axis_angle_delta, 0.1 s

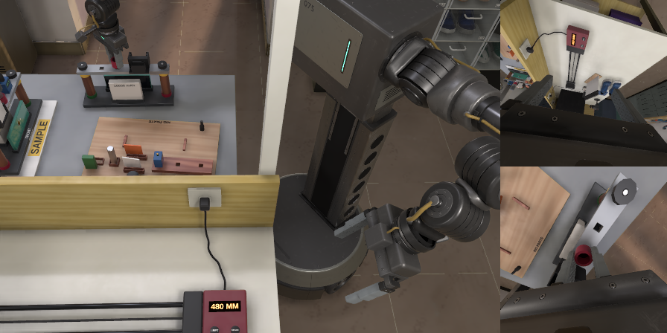R 456 -552 169, 1 0 -100, 17 -99 0, 29. L 498 454 468, 47 -33 -82, 57 82 0, 110. Base. Camera 867 605 1226, -38 -44 -81, -79 61 4

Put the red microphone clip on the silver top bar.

right position: 0.0 0.0 -0.5; rotation: 0.34 -0.56 0.76 0.1; gripper: 1.9
left position: 0.0 0.0 0.0
base: 0.0 0.0 0.0
